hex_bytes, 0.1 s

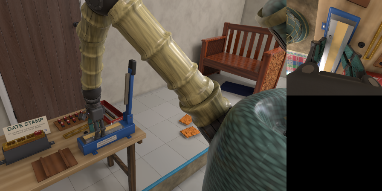R -228 614 796, 1 100 1, -61 0 79, 55. Base. Camera 695, 0 46 89, 100 0 0

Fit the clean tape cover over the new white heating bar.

800800800800800800930800800800
